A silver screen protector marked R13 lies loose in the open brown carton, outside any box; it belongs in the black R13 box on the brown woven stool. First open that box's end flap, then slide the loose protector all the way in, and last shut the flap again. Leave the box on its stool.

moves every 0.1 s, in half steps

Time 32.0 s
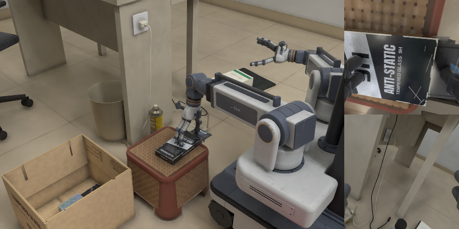C534 R603684659408505540534456583126t500425646i512574647m488574647e655675611 L517731555487598486566519573096t500556645i512444646m488443646e538667543

hold
L500502500500500500500t500501500i500503501m500502501
L502504501497500500500t500499500i500505501m500504501
L502504501497500500500t500496500i500507501m500507501
L500504500499500502500
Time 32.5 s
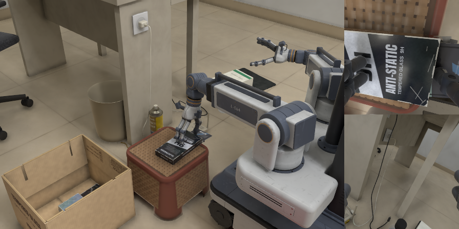C534 R603684659408505540534456583126t500425646i512574647m488574647e655675611 L517731555486598484566521572081t500547646i512449646m488448647e538668544

L500502500499500502500t500494500i500509500m500508500
L502504501499500502500t500495500i500509500m500508500
L502504501499500502500t500495500i500508500m500507500
Lt500495500i500508500m500507500
Lt500493500i500510500m500509500
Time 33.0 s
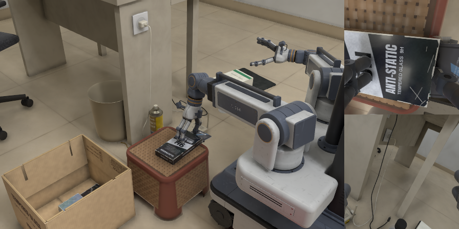C534 R603684659408505540534456583126t500425646i512574647m488574647e655675611 L517731555484597482565524572071t500543645i512454646m488454646e539668544

Lt500495500i500508500
Lt500496500i500507500m500506500
Lt500498500i500505500m500504500
Lt500499500i500503500m500503500
L501502498500500500500m500502500
L502498501497500500500t500501500
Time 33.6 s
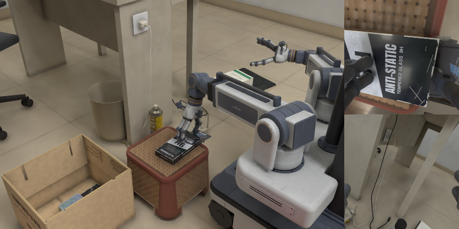C534 R603684659408505540534456583126t500425646i512574647m488574647e655675611 L517730555483597482565525572068t500542646i512457646m488456646e540668545

L503494502495500504500i500502500
L505488503494500505500t500499500i500502500m500502500
L505486506494500505500t500503500i500498500m500499500
L508486510494500505500
L509492509
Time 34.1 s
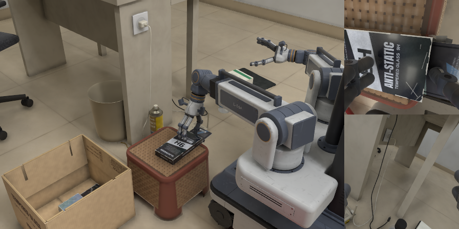C534 R603684659408505540534456583126t500425646i512574647m488574647e655675611 L519728557479595477564531570070t500545646i512457646m488457646e542667549

L505496503t500501500
hold
L500498500t500501500i500498500m500498500
L505496506t500510500i500490500m500490500
L516492516t500512500i500487500m500487500
L529492532499500502500
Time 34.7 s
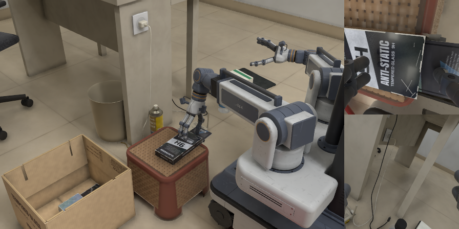C534 R603684659408505540534456583126t500425646i512574647m488574647e655675611 L520727558479595476564532570086t500552646i512449646m488449647e544666551

L543492547498500503500
L548498551i500498500m500498500
L545508547499498502500
L531516532
L517518514
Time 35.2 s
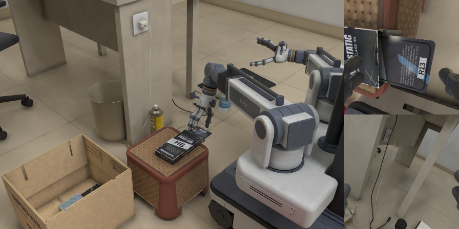C534 R603684659408505540534456583126t500425646i512574647m488574647e655675611 L530728569477594475562534570096t500557646i512444646m488444646e552668562

L507512505
hold
L500500500
hold
hold
L496498495
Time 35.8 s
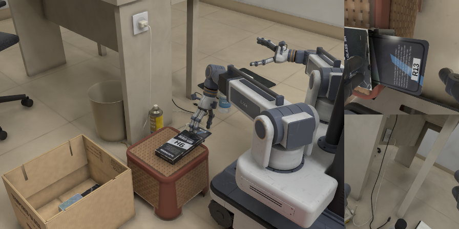C534 R603684659408505540534456583126t500425646i512574647m488574647e655675611 L532731570477594475563534570096t500557646i512444646m488444646e553670562

L490498490
L484498484
L480498476
L475498473
L473498472501502498500
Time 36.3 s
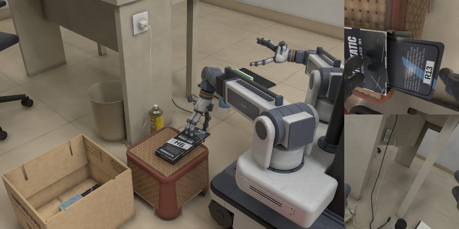C534 R603684659408505540534456583126t500425646i512574647m488574647e655675611 L527731565477594475563534570096t500557646i512444646m488444646e550669558

L475498473
L475496473502500497500
L474496474504500498500
L476496476505500496500
L481498479505500496500
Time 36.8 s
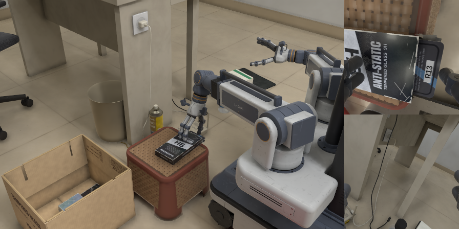C534 R603684659408505540534456583126t500425646i512574647m488574647e655675611 L520730558480596478564529571096t500557646i512444646m488444646e544668550

L483498483505500496500
L484498484506500495500
L488498486506500495500
L492500490507500493500
L495502494507500493500
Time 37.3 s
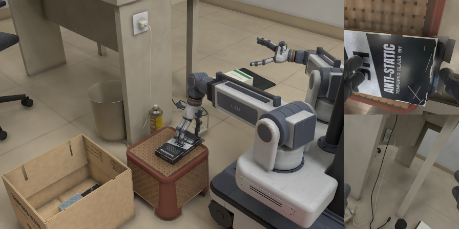C534 R603684659408505540534456583126t500425646i512574647m488574647e655675611 L517730555485597483565523572096t500557646i512444646m488444646e539668544

hold
hold
hold
L500500500501500498500
Lt500493500i500507500m500506500
L500502500499500502500i500501500m500501500
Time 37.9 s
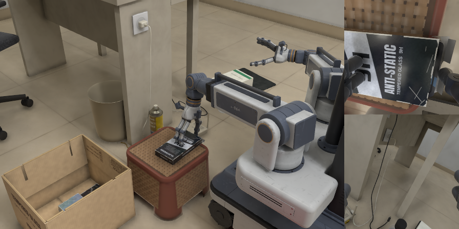C534 R603684659408505540534456583126t500425646i512574647m488574647e655675611 L517731555487598485566520573092t500554646i512445646m488445646e538667543

L501504498498500503500t500495501i500504501m500504501
L503504500498500503500t500494500i500506501m500506501
Lt500494500i500508501m500508501
L500502500497500500500t500494500
Lt500496500i500508501m500508501
